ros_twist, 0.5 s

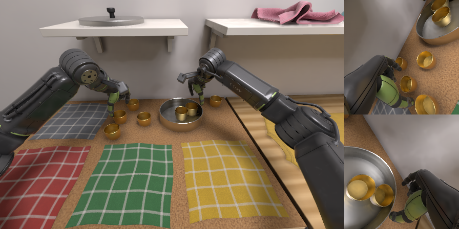R 660 -144 881, 6 -20 -98, 95 31 0, 48, tips 15 4 124, 15 90 125, 6 44 74, -10 40 66, -22 39 59. L 565 171 909, 11 18 -98, -90 43 -2, 50, tips 15 -3 125, 16 -91 126, 6 -43 74, -10 -40 66, -21 -39 60. Base. Head -3 38. Camera 109 -4 1222, 79 -4 -62, -5 -100 0

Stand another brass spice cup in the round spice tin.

right_twist: {linear: {x: 0.047, y: -0.096, z: 0.000}, angular: {x: 0.00, y: 0.00, z: -0.47}}
right_gripper: {position: 0.048}
right_thumb: {thumb_x: 0.000, thumb_y: 0.000, thumb_z: 0.000}
right_index: {index_x: 0.000, index_y: 0.000, index_z: 0.000}
right_middle: {middle_x: 0.000, middle_y: 0.000, middle_z: 0.000}
right_ring: {ring_x: 0.000, ring_y: 0.000, ring_z: 0.000}
right_little: {little_x: 0.000, little_y: 0.000, little_z: 0.000}
left_twist: {linear: {x: 0.021, y: -0.068, z: -0.022}, angular: {x: 0.18, y: -0.10, z: -0.45}}
left_gripper: {position: 0.050}
left_thumb: {thumb_x: 0.000, thumb_y: 0.000, thumb_z: 0.000}
left_index: {index_x: 0.000, index_y: 0.000, index_z: 0.000}
left_middle: {middle_x: 0.000, middle_y: 0.000, middle_z: 0.000}
left_ring: {ring_x: 0.000, ring_y: 0.000, ring_z: 0.000}
left_little: {little_x: 0.000, little_y: 0.000, little_z: 0.000}
cmd_vel: {linear: {x: 0.000, y: 0.000}, angular: {z: 0.000}}
head: {pan: 0.00, tilt: 0.00}
